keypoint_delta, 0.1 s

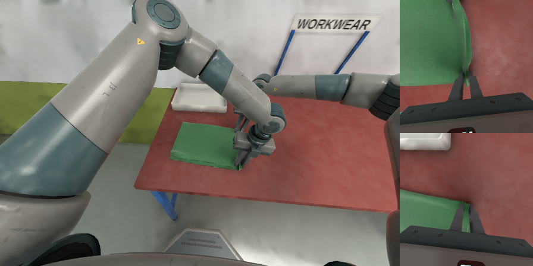R 202 506 489, -13 99 3, 98 13 -16, 17. L 167 505 291, -12 99 2, 98 12 -16, 16. Base. Head 5 47. Camera 522, 0 73 68, 100 0 0

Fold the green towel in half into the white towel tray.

R496504501506500499497499500 L497503501495500500504501499
